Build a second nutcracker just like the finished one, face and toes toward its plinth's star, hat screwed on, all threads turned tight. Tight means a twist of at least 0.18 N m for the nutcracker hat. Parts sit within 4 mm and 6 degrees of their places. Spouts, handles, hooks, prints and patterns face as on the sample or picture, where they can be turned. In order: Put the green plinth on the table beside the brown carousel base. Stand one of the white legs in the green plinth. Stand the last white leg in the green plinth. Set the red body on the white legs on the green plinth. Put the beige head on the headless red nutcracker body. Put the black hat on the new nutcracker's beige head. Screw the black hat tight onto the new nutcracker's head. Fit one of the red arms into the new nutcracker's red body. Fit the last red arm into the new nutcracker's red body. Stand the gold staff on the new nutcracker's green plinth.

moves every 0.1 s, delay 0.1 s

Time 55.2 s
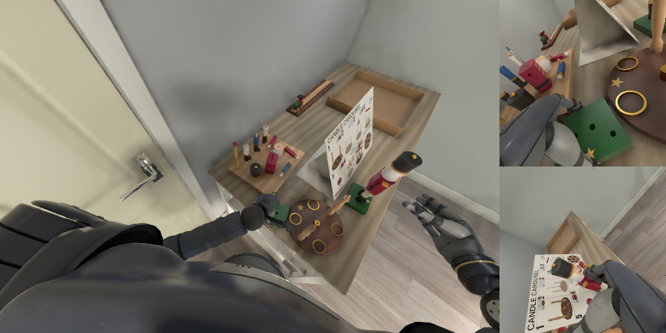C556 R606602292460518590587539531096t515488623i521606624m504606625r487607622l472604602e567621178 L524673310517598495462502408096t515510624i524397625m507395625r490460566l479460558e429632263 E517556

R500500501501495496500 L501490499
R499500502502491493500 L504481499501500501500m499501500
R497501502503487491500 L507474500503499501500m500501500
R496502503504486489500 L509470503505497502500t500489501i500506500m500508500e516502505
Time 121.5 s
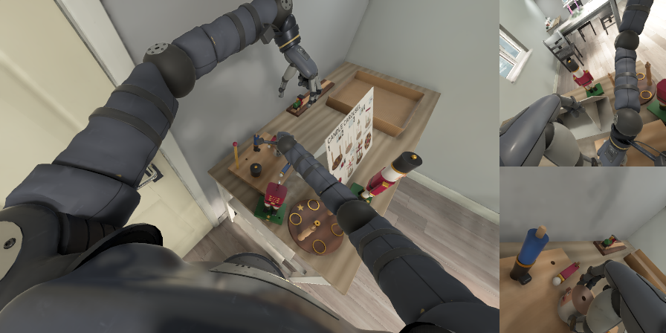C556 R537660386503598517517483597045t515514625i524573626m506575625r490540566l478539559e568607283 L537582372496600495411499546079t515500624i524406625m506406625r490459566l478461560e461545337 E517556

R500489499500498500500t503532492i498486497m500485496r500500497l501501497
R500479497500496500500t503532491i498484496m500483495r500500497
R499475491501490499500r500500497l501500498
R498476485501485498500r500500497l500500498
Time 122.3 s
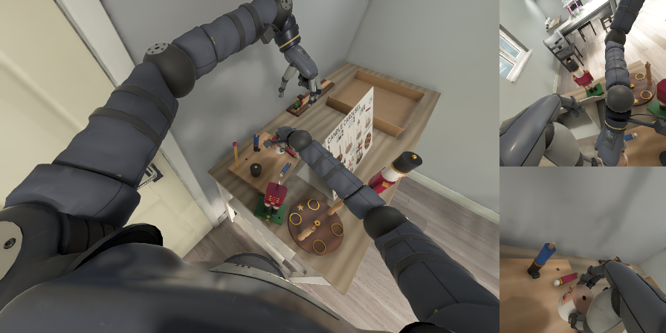C556 R535644377501598520486480597041t515518624i524573625m507574625r491540559l479540554e583606278 L537582372496600495411499546079t515500624i524406625m506406625r490459566l478461560e461545337 E517556

R495473473500482499500
R495472472500482499500r499501499l500501499
R495471471499482499500
R495471470499482499500
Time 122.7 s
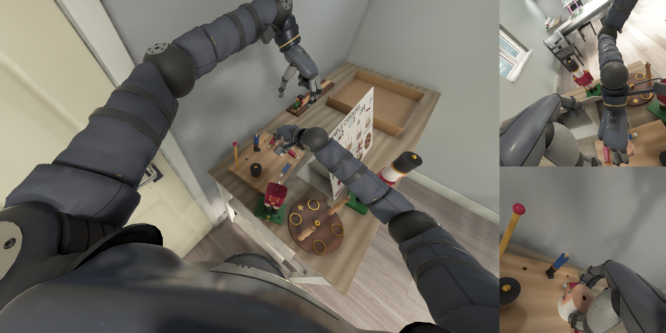C556 R533632365498598520461480590041t515518624i524573625m507574625r490542557l478541552e595602274 L537582372496600495411499546079t515500624i524406625m506406625r490459566l478461560e461545337 E517556

R494471470499482499500r500501499l500500499
R494472469499482499500
R494472469499482499500
R494472469499482500500e518481498
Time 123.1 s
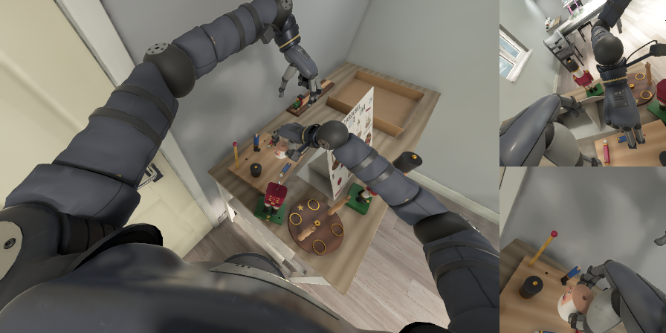C556 R530620352495598519438482576041t515518624i524573625m507574625r490542556l478542551e604596272 L537582372496600495411499546079t515500624i524406625m506406625r490459566l478461560e461545337 E517556

R494472469498482500500
R495474469498482500500
R495475469498482500500
R494476470498482500500
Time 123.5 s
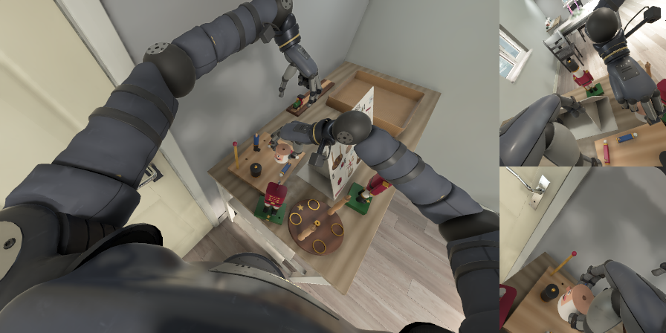C556 R528609340491598516421483560041t515518624i524573625m507574625r490542556l478541551e611588271 L537582372496600495411499546079t515500624i524406625m506406625r490459566l478461560e461545337 E517556

R494477471498482500500
R494479472498482501500
R495482474498482501500
R496484476498482501500
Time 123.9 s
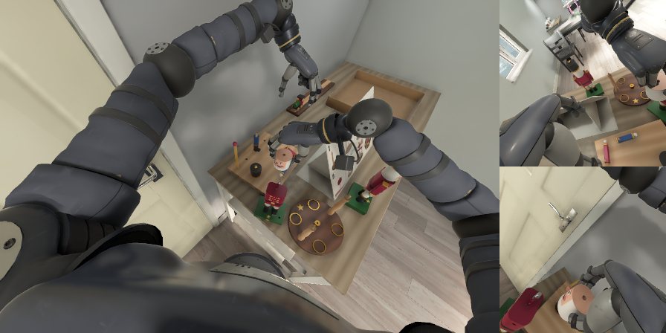C556 R525600327487599511408484536041t515518624i524573625m507574625r490542556l478541551e614584271 L537582372496600495411499546079t515500624i524406625m506406625r490459566l478461560e461545337 E517556

R496486477498482501500
R496490479498482502500
R496494482498483502500
R497497485499484502500
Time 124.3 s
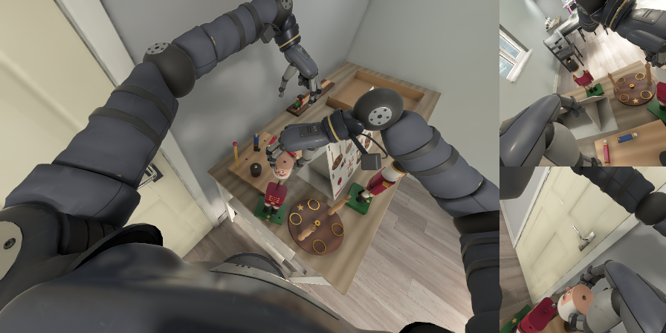C556 R523594315483598504402483508041t515518624i524573625m507574625r490542556l478541551e614582272 L537582372496600495411499546079t515500624i524406625m506406625r490459566l478461560e461545337 E517556

R498504491499489501500
R499510495499494500500t504532491r500501500
R499508498499497500500
hold
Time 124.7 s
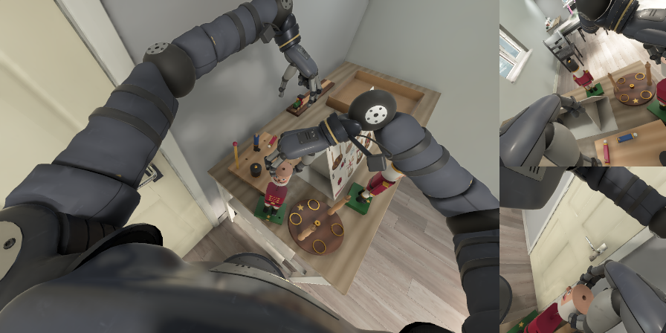C556 R522596311482598500402482493041t516518624i524573625m507574625r490543556l478541551e612584273 L537582372496600495411499546079t515500624i524406625m506406625r490459566l478461560e461545337 E517556

hold
hold
R500503499502501498500
R500506499503501497500
R500506499
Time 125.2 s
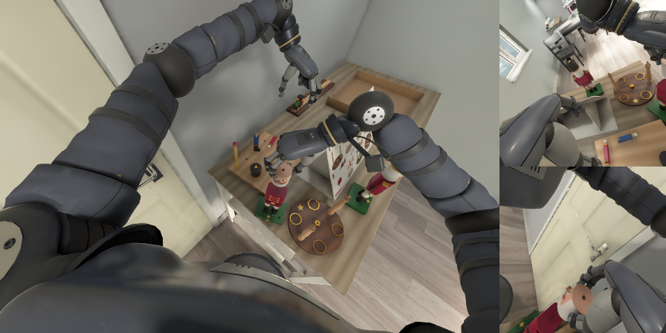C556 R522596311482598500402482493041t517517624i524573625m507574625r490543556l478541551e612584273 L537582372496600495411499546079t515500624i524406625m506406625r490459566l478461560e461545337 E517556

R500505500501500499500
R500506500
R500506500
R500506500500499500500
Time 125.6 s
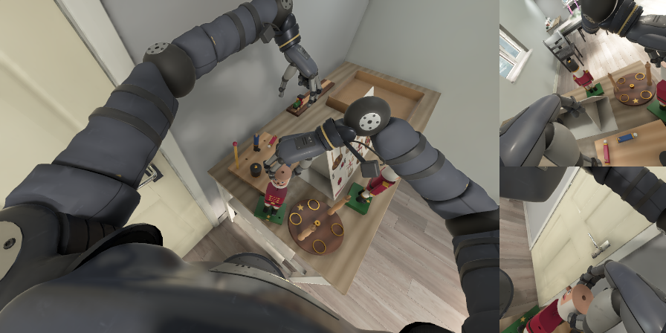C556 R522599311485599503401485493041t517517624i524573625m507574625r490543556l478541551e612585272 L537582372496600495411499546079t515500624i524406625m506406625r490459566l478461560e461545337 E517556

R500506500500498500500
R499505500500494500500
R500504500500490500500
R500503500500489500500
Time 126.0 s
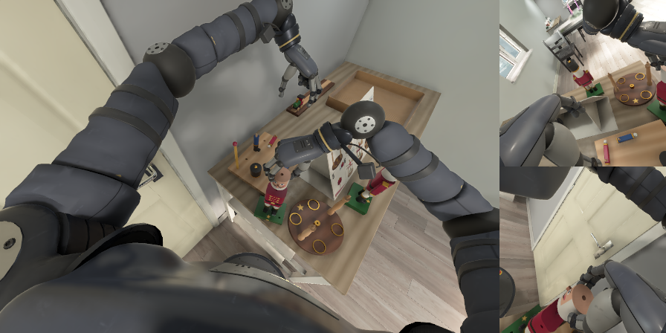C556 R522602311485599502402485491041t517517624i524573625m507574625r490543556l478541551e611586272 L537582372496600495411499546079t515500624i524406625m506406625r490459566l478461560e461545337 E517556

R500503500500489500500
R500501500500493500500t501532491i498485497
hold
hold
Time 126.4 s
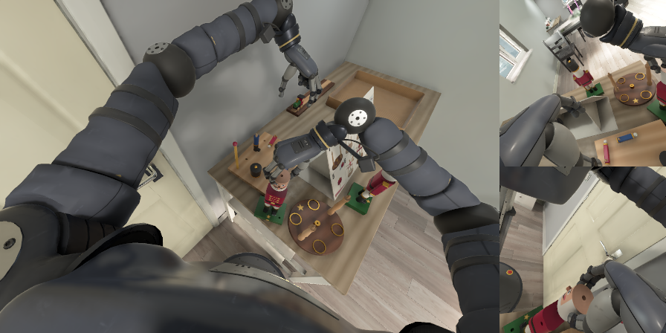C556 R522603311484599499404485475041t517517624i524573625m507574625r490543556l478541551e609587274 L537582372496600495411499546079t515500624i524406625m506406625r490459566l478461560e461545337 E517556

R500500500
R499501500
R499508500
R500516500
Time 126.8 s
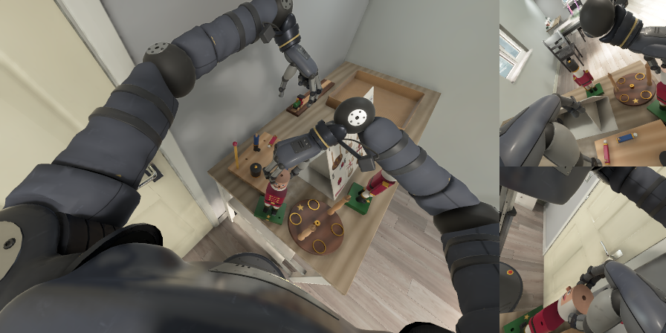C556 R522603311484599500404485475041t516517624i524573625m507574625r490543556l478541551e609587275 L537582372496600495411499546079t515500624i524406625m506406625r490459566l478461560e461545337 E517556

R501520500
R500519500
R500516500
R500511500
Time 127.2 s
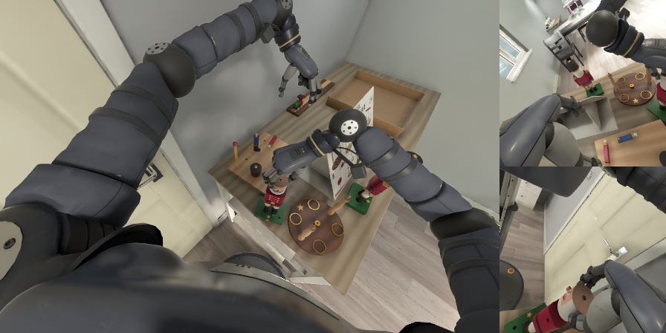C556 R522610311484599499404485475041t516517624i524573625m507574625r490543556l478541551e609590272 L537582372496600495411499546079t515500624i524406625m506406625r490459566l478461560e461545337 E517556

R500506500
hold
hold
hold
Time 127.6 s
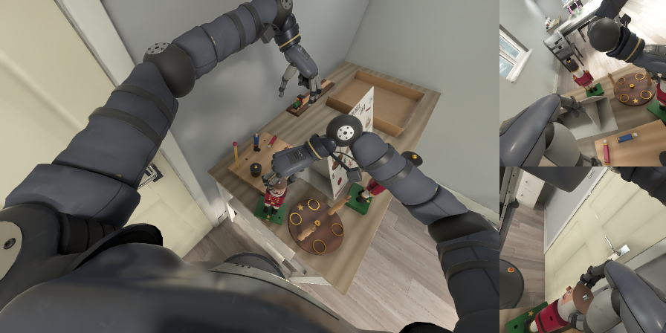C556 R522614312484599500404485475041t516518624i524573625m507574625r490543556l478541551e609592271 L537582372496600495411499546079t515500624i524406625m506406625r490459566l478461560e461545337 E517556

R500500500499501500500t502524494i499489498m499487496
Rt500508499i500496499m500495499
Rt500499500i500501500m500501500
Rt500498500i500502500m500502500
Rt500498500i500503500m500503500
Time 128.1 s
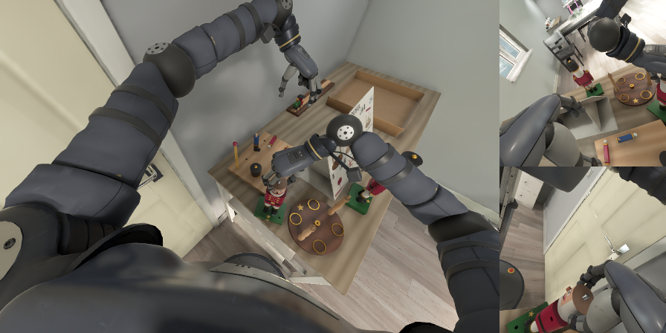C556 R522614312484599499404485476043t515516624i524574625m506575625r490543556l478541551e609592271 L537582372496600495411499546079t515500624i524406625m506406625r490459566l478461560e461545337 E517556

Rt500497500i500504500m500504500
Rt500493500i500508500m500508500r500498503l500499504
Rt500496500m500505500r500499503l500499503
Rm500503500r500498507l501498506
Rr500500504l500500503
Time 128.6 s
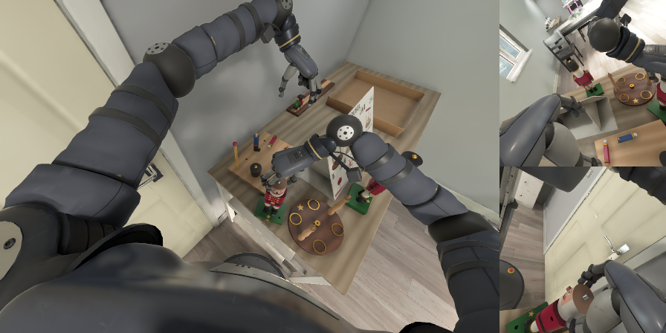C556 R522614312484599499404485476056t515510624i524581625m506582625r490542558l478541553e609592271 L537582372496600495411499546079t515500624i524406625m506406625r490459566l478461560e461545337 E517556

R500498500t500501500r500500504l500500503
R502488500r500500502l500500502
R503476501501501499500r500500502e504485506
R502474503501506495500
